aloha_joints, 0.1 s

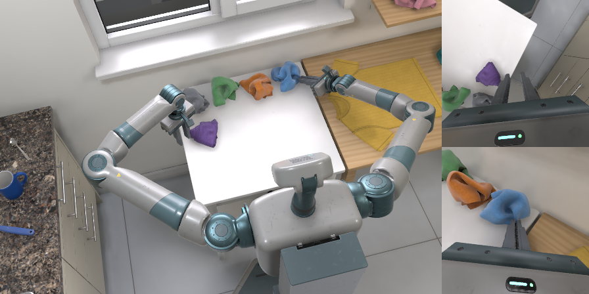R joints 69 49 -89 80 -104 16 4, 831 -275 799, 71 45 -54, 53 -85 0, 4. L joints 105 53 -98 111 100 -91 93, 556 295 970, 0 0 -100, -57 82 0, 30. Torso joints 637. Base. Camera -485 254 2536, 52 -5 -85, -22 -97 -8
[1.831, 0.923, -1.706, 1.942, 1.739, -1.583, 1.618, 0.23, 1.213, 0.849, -1.562, 1.401, -1.821, 0.273, 0.063, 0.03, 0.637, 0.000, 0.000, 0.000]

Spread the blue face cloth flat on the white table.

[1.831, 0.922, -1.706, 1.942, 1.739, -1.583, 1.618, 0.23, 1.206, 0.866, -1.547, 1.440, -1.884, 0.297, 0.124, 0.03, 0.637, 0.000, 0.000, 0.000]
